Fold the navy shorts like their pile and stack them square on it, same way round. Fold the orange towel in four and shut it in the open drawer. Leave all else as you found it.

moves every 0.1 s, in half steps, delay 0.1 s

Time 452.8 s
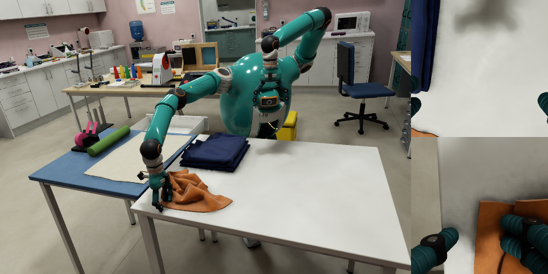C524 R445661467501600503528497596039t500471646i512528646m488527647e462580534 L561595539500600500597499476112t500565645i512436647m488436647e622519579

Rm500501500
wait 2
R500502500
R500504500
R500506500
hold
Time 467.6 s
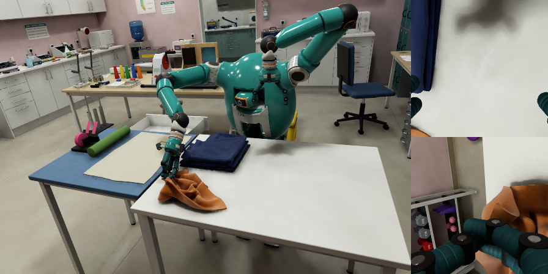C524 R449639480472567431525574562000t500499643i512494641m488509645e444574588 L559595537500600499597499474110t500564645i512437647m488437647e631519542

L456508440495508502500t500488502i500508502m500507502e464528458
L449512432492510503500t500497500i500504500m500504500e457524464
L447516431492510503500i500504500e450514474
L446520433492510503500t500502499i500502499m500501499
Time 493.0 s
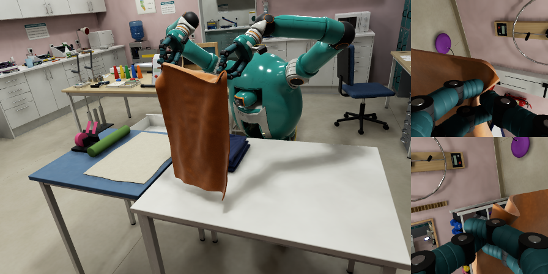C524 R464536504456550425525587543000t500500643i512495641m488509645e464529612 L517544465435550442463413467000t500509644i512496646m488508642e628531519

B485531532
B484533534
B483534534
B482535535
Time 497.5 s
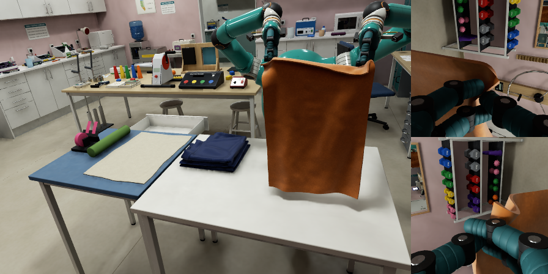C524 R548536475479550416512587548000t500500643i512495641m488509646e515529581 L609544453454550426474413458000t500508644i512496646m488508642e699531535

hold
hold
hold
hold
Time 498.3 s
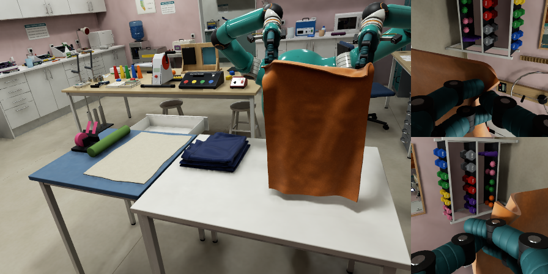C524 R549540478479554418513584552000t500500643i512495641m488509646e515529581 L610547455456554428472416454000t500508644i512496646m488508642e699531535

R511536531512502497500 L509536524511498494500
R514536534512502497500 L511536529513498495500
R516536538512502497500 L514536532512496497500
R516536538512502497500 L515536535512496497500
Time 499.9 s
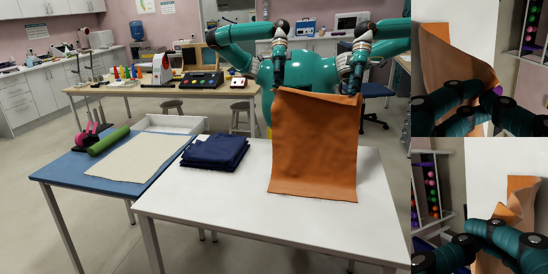C524 R562570512481580443525560576000t500500643i512495641m488509646e509529585 L623577488468579448470440426000t500508644i512496646m488508642e712538540

R516534539513502495500 L517532540514496497500
R515534541512502497500 L517534540514496497500
R516532539512502497500 L516534538512496497500
R516532539513502495500 L516534539514498497500
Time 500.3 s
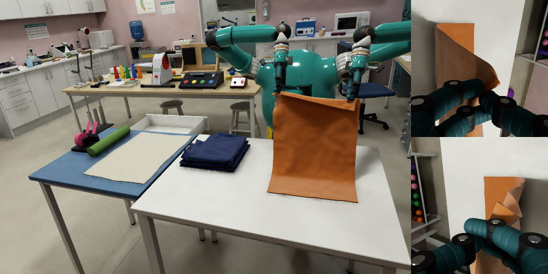C524 R566578522483586451528552581000t500500643i512495641m488509646e509531584 L627586499472585456472449419000t500508644i512496646m488508642e716540542

R516534539513502495500e500500500 L516534539514498497500
R516534539513502495500 L516534538514496497500
R517532540512500497500 L517534540514496497500
R517534540512500497500 L517534540514496497500
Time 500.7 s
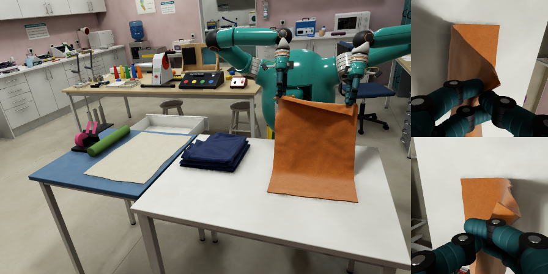C524 R570586531486590460530543585000t500500643i512495641m488509646e509531584 L630593508474590465473458413000t500508644i512496646m488508642e719543544

R516534539513502495500 L516534539512498497500
R516534539513502495500 L516534538512498497500
R516534539513502495500 L516534538514496497500
R516532539513502495500 L516534539514496497500
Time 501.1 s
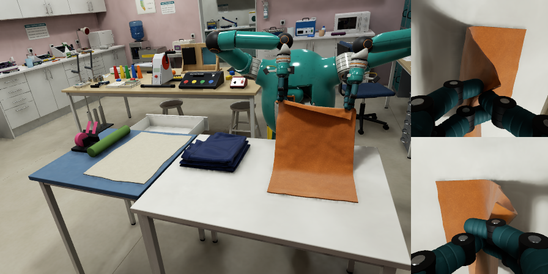C524 R573593540488594468533534588000t500500643i512495641m488509646e509533582 L634601517476593473475467409000t500508644i512496646m488508642e722546545

R514530539512502497500 L515532537512498497500
R512528533511502496500 L514528532512498497500
R510524526508502497500 L510522526510498498500e506500507
R507516518507500499500 L507518518507498499500e503496508
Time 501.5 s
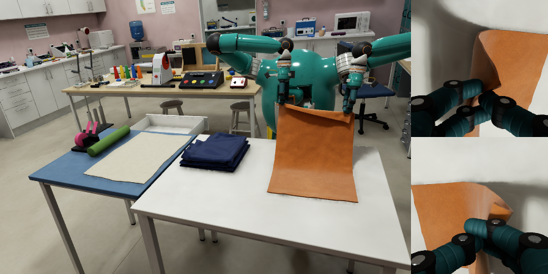C524 R576600548491597476535526590000t500500643i512495641m488509646e509535580 L637607524478596481476476406000t500508644i512496646m488508642e723547546

R504508511e503498499 L505508509
Re501494503 L503502503503500499500
hold
hold
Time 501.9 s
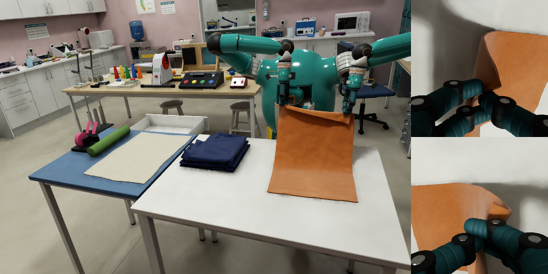C524 R577601549491597477535524590000t500500643i512495641m488509646e510534580 L637608526479596483476478406000t500508644i512496646m488508642e724546547

hold
hold
hold
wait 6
B507500500
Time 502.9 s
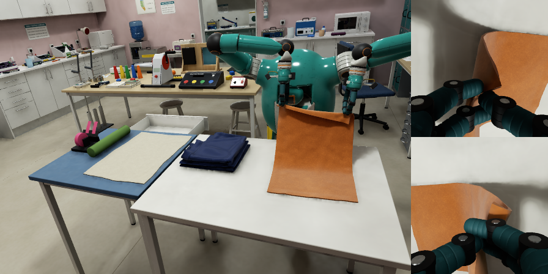C524 R577601549491597477535524590000t500500643i512495641m488509646e510534580 L637608525479596483476478406000t500508644i512496646m488508642e723546547

B521500500
B532500500
B533500500
B523500500
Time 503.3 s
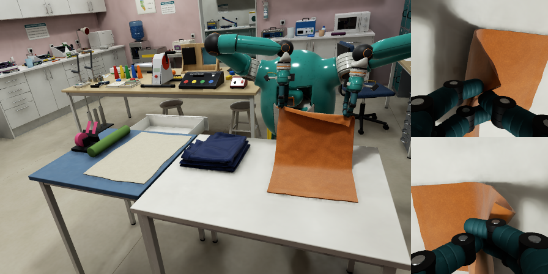C524 R572601538491597478535524591000t500500643i512495641m488509646e506534570 L633609514479596483476478405000t500508644i512496646m488508642e719546536

hold
hold
hold
hold
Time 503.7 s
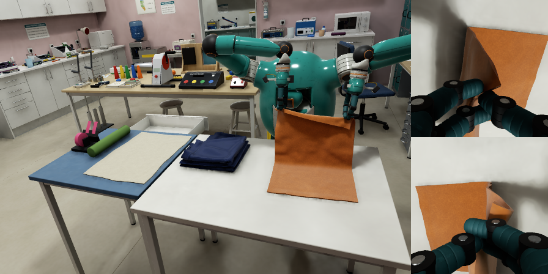C524 R572600537491597477535525590000t500500643i512495641m488509646e505534568 L633608514479596482476477406000t500508644i512496646m488508642e719546535

hold
hold
hold
hold
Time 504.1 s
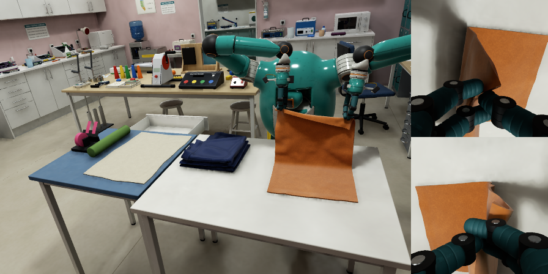C524 R572601537491597477535524590000t500500643i512495641m488509646e505534568 L632608513479596483476478405000t500508644i512496646m488508642e719546534

hold
hold
hold
hold
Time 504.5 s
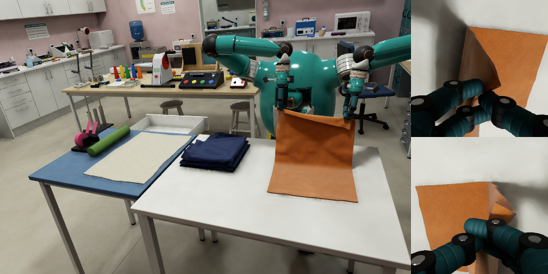C524 R572601536491597478535524590000t500500643i512495641m488509646e505534568 L632608513479596483476478405000t500508644i512496646m488508642e719546534

R498502490503500499500 L499500493503500499500
R495504476506500496500 L496502483507498499500
R493508466511500496500 L493506475511498496500
R490512458511500494500 L489508469511498496500
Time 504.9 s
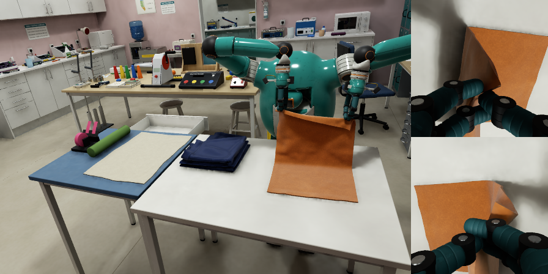C524 R571602532493598482535519591000t500500643i512495641m488509646e504537566 L632609510480597487477483404000t500508644i512496646m488508642e716545532

R489516456509500495500 L488510467511498496500
R486520457508500497500 L489514465509496495500
R485526459505500498500 L487520464506496496500
R484530461503500497500 L486524466503496497500
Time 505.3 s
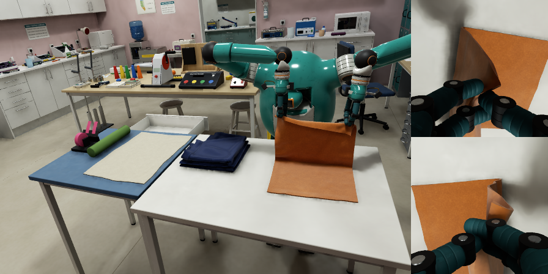C524 R568606523495599489536512592000t500500643i512495641m488509646e504543563 L629612502484598494479490403000t500508644i512496646m488508642e710542527

R486534461503500499500 L488528467503496497500
R486536461503500499500 L488532467503496497500t500472481
R487538464503500499500 L488536467502496496500e466494477
R486540466503500499500 L486538468502496496500
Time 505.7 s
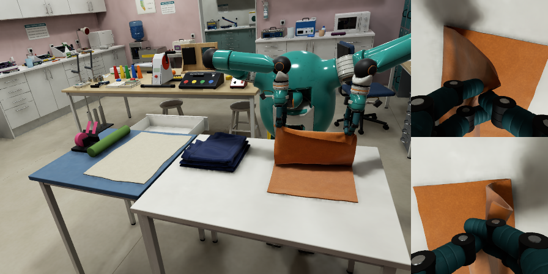C524 R565614515496600492536509593000t500500643i512495641m488509646e504549559 L627620495486599496481493402000t500508644i512496646m488508642e703542521

R486542466503500499500 L486538468501496498500
R486544466503500499500 L488540468503496499500
R487542464501500498500 L488538467503496497500
R487540464502500496500 L488536467502496496500
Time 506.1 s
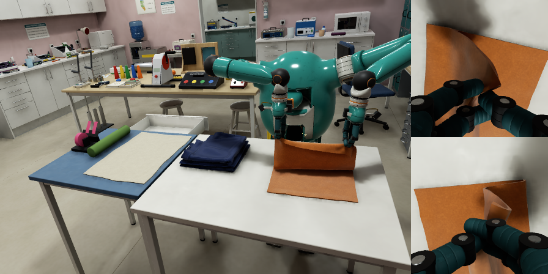C524 R562624507497600494536507593000t500500643i512495641m488509646e505556556 L624628488489599498484496401000t500508644i512496646m488508642e696543515

R486538466503500497500e511522485 L488534468502496496500
R485538463 L488534468502496496500
R485538463 L488534467502496496500
R487538464503500499500 L488532467500496496500
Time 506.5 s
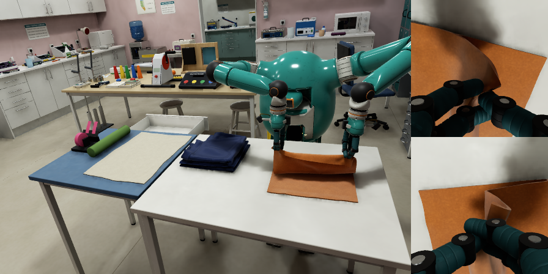C524 R559632499498600496536505593000t500500643i512495641m488509646e507561553 L621636481492600499487498401000t500508644i512496646m488508642e688546510

R487536464 L486530468500496496500
R485536463 L486532468500496496500
R485538463500500500500 L488532468500496496500
R487538464501500498500 L488532468502496496500e465516485
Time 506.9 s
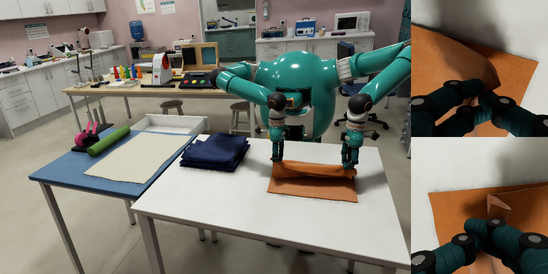C524 R556641491499600498536503593000t500500643i512495641m488509646e511568550 L619643473495600499490499401000t500508644i512496646m488508642e680550505

R486538466503500499500 L488530468502496496500e462514486
R486536466 L488532468500496496500
R486536466 L489530469500496496500
R488532468501500498500 L490526472500496496500
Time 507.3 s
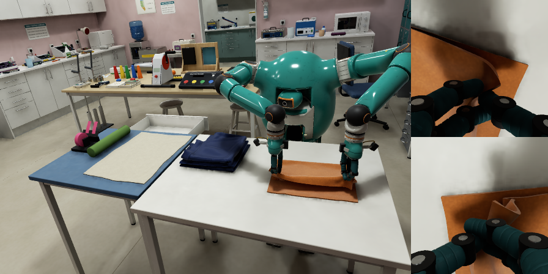C524 R553649483499600499536501593000t500500643i512495641m488509646e516575546 L616650466498600500493500400000t500507644i512496646m488508642e672555502

R491526476 L492520479
R495518482 L494516484
R498510490 L495508491
R499504497 L499502497
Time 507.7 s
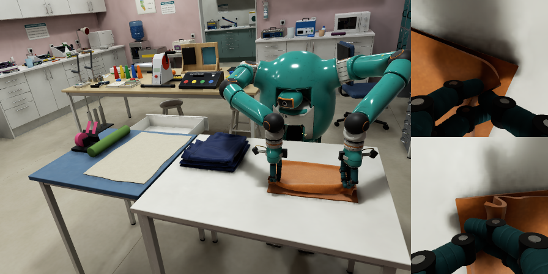C524 R552653479500600500536500593000t500500643i512495641m488509646e519579545 L615654463499600500494500400000t500507644i512496646m488508642e668558500

hold
hold
hold
R499502497 L501504498501500498500
R498506495 L500506496
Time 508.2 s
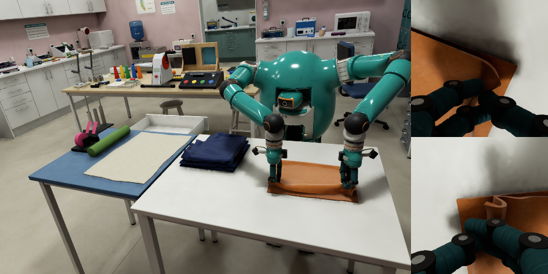C524 R552653479500600500536500593000t500500643i512495641m488509646e519579545 L615654463500600500494500400000t500507644i512496646m488508642e668558500

R498512495 L497510492
R497514492500502500500 L497510492500502500500
R496514489 L497512492
R496512489 L497512492498502499500
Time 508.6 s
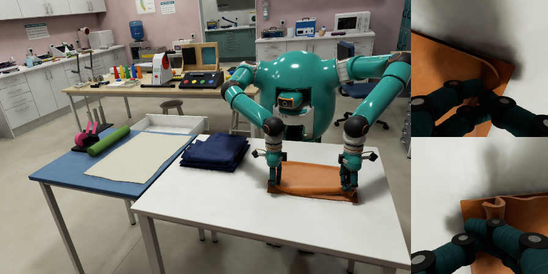C524 R551656477500600500537500593000t500500643i512495641m488509646e521581544 L614656461500600500493501400000t500507644i512496646m488508642e667560500

R497510492 L499510493
R498508495 L498506495500502500500
L499504497
hold
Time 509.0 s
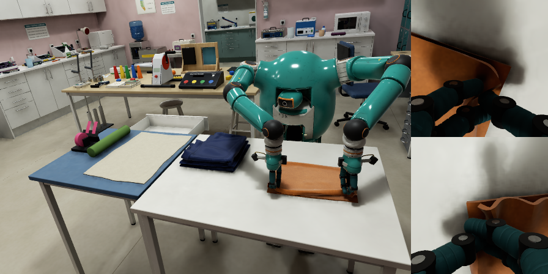C524 R551658476500600500537500593000t500500643i512495641m488509646e523582544 L614658460500600500492500400000t500507644i512496646m488508642e666562499

hold
R497500497t500525482 L499500497t500472482i500524486
Rt500517488i500494496m500481491 L500500496t500479488i500518490m500507495
R498500495t500499498i500508502m500494497 L499500493t500495497i500502497m500491501
R496500494t500490502i500514505m500500501 L499500493t500503501i500495500m500483504
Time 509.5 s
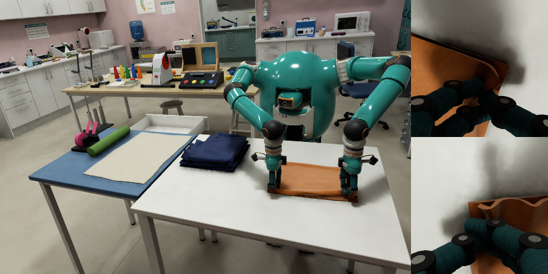C524 R551658475500600500537500593000t500500643i512495641m488509646e524583543 L614658459500600500492500400000t500508644i512495646m488506642e665562499

R496500494t500481503i500521505m500508501 L501500494t500511502i500488501m500479504
R498500495t500485504i500515506m500504501 L501498494t500509503i500492501m500485504
R499498493t500477504i500522506m500511500 L499498493t500514502i500487500m500482503
R499498493t500494501i500508502m500503500 L498500495t500505500i500495500m500492501
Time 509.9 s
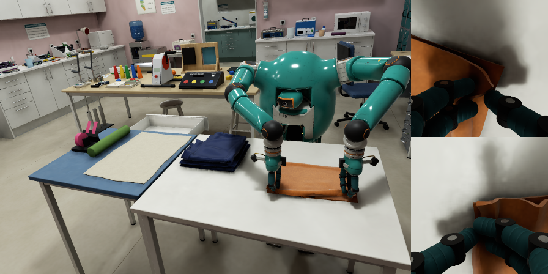C524 R550657474500600500537500593010t500485645i512510646m488514647e525583543 L613657458500600500492500400012t500516646i512485647m488488646e665563499

R499500493t500493500i500511501m500507500 L500500496t500507500i500493500m500491501
R498500495t500500499i500506500m500503499 L501500494t500502500i500498500m500496500
R498500495t500495500i500509500m500507500 L499500493t500506500i500495500m500492500
R498500495t500498500i500505500m500503500 L498500495t500503500i500498500
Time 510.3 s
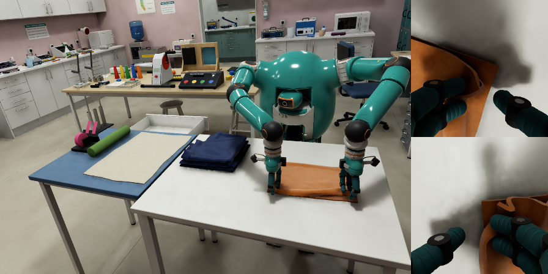C524 R550657473500600500537500593026t500477646i512520647m488521647e527584542 L613657456500600500492500400027t500523646i512478647m488479647e664563499

R498500495t500494500i500509500m500506500 L498498495t500506500i500494500m500489500
R498498495t500497500i500504500m500503500 L499498493t500503500i500497500m500492500
R499498493t500493500i500507500m500507500 L501498494t500506499i500493499m500489499
R499500493t500497500i500503500m500503500 L501500494t500503499m500493499
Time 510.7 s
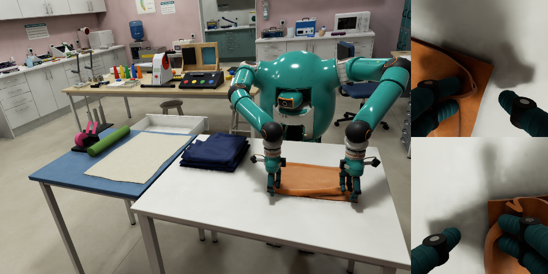C524 R549657472500600500537500593037t500473646i512526647m488526647e528584542 L613657455500600500492500400039t500528646i512473647m488471647e663564499

R496500494t500493500i500507500m500507500 L499500493t500507500i500491499m500490499
R496500494t500497500i500504500m500503500 L499500493i500493500m500492500
R499500493t500493500i500507500m500507500 L501498494t500507500i500492500m500490500
R500500496 L500500496i500497500
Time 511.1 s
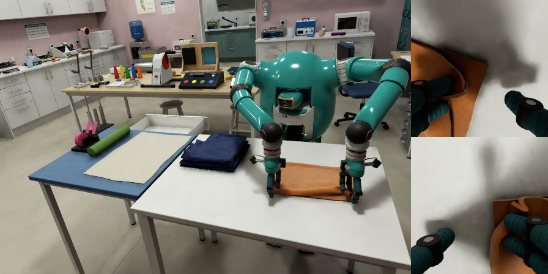C524 R549657470500600500537500593049t500467646i512532647m488532647e531585541 L613657454500600500492500400055t500534646i512463646m488461646e663565498

R499500497 L499500497t500503500i500500501
Li500502500m500499500
Lm500501500
Li500502500m500502501
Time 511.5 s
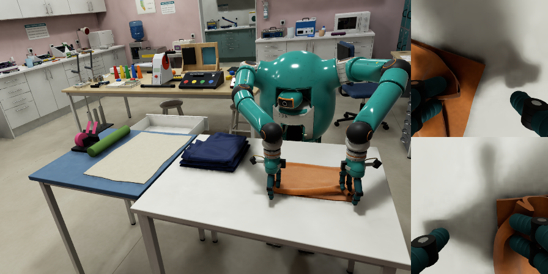C524 R548657470500600500537500593057t500462646i512536647m488537647e532585541 L613657453500600500492500400061t500538646i512462646m488458646e662565498

Li500502500m500503501
Li500501500m500503501
Lm500504501
Lm500503500
hold
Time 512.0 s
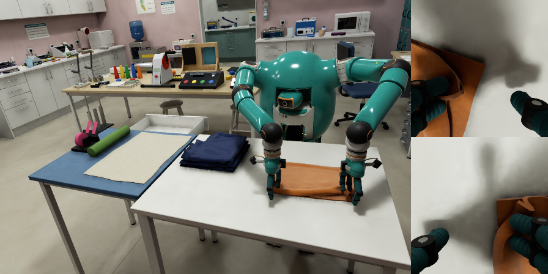C524 R548657470500600500537500593057t500462646i512536647m488537647e532585541 L613657453500600500492500400059t500538646i512463647m488462647e662565498

hold
R497488492 L500490491
R495476487 L499480482500502500500
R497462488500498500500 L497468481
R495454491500494500500 L497458486500500500500
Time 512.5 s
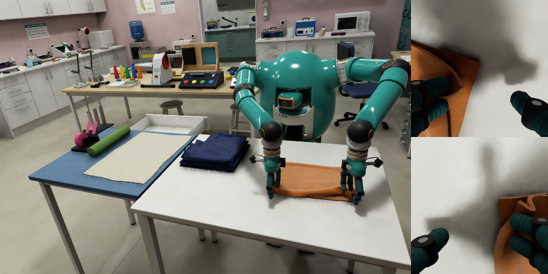C524 R548653468500600500537500593057t500462646i512536647m488537647e535583541 L613654451500600500491500400059t500538646i512463647m488463647e662564498

R499446497500492500500 L496448494500496500500
R505444504500490500500 L497444503500492500500
R510442513500488500500 L499444513500492500500
R514442519500486500500 L498442519500492500500
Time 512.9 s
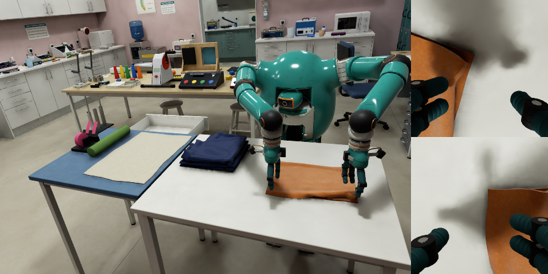C524 R548642468500600500530500595057t500462646i512536647m488537647e532576541 L612642450500600500495500400059t500538646i512463647m488463647e663558500

R518444525500488500500 L497444527500494500500
R521450531500490500500 L497448532500494500500
R520462530500492500500 L499458532e512462514
R516472524500494500500 L501468529502496501500
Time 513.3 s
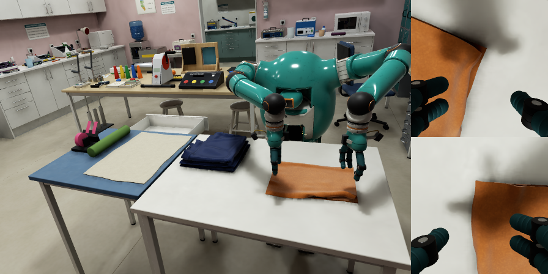C524 R552630474500600499522501598057t500462646i512536647m488537647e524568544 L612631456500600499500500400059t500538646i512463647m488463647e667549503

R509484515501496498500 L499482517
R502498505503498499500
hold
hold
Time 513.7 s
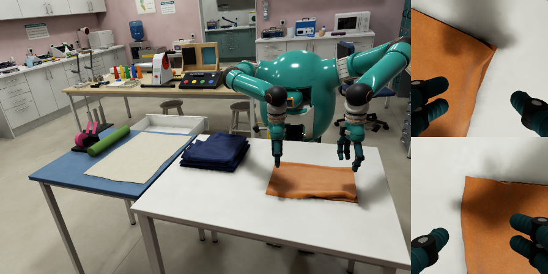C524 R554627476500600500520500598057t500462646i512536647m488537647e523566545 L611627459500600500501500400059t500538646i512463647m488463647e668547504

R502496510500506500500 L495496502500506500500
R505492524500512500500 L489494504500514500500
R506490535500520500500 L485490504498522499500
R508490543500524500500 L481490505498528499500t500499500i500501500m500501500
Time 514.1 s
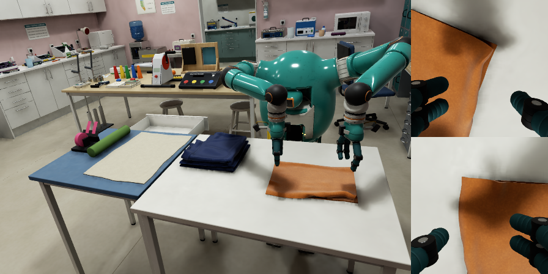C524 R554626479500600500526500597057t500462646i512536647m488537647e519564547 L610627459500600500494500400059t500538646i512463647m488463647e667547504

R510488548502528501500 L477488508500532500500
R511490550502530501500 L474490509500534500500
R511492550503530499500 L473492508500534500500
R510492548503530499500t500501500m500499500 L473494508500534500500
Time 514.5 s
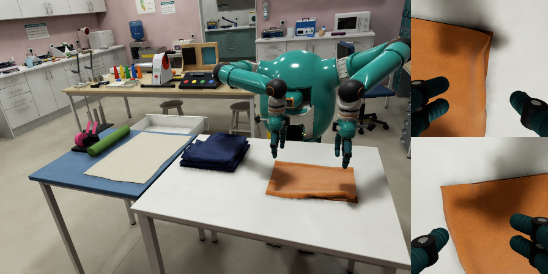C524 R556624490499600500546501589057t500462646i512536647m488537647e511560551 L605624461500600500469500405057t500538646i512464647m488463647e664548503

R511492546500530500500 L472494510500534500500
R510494543500530500500 L471494511500534500500
R510496542503532499500 L469496511500534500500
R510498537503530499500i500499500 L469498511500534500500t500499500i500501500m500501500
